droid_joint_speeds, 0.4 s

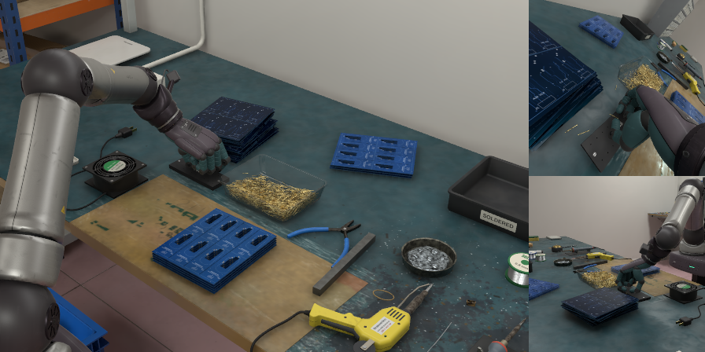R joints -37 52 -5 64 -37 68 117, 641 242 4, 14 4 -99, 41 -91 2, 3, tips 18 34 106, 18 61 108, 6 43 74, -10 40 66, -21 39 59. Torso joints 474. Base. Camera -263 -746 821, 63 57 -53, 67 -74 -1

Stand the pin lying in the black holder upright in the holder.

[0.00, 0.00, 0.00, 0.00, 0.00, 0.00, 0.00, 1.00, 0.000, 0.013, -0.001, 0.003, -0.021, 0.000, 0.000, 0.000, 0.000, 0.000, 0.000, 0.000, 0.000, 0.000, 0.000, 0.000, 0.000, 0.000, 0.000]
